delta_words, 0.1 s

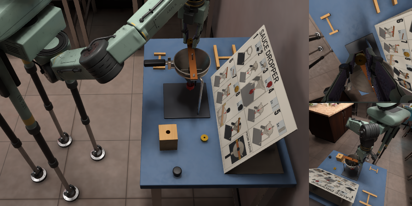R 105 739 839, 0 100 0, 91 0 -42, 23. Base. Camera 1859, -2 79 61, 100 3 0

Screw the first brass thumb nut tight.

R left 1 near 1 cw 1 close 9 B500500500
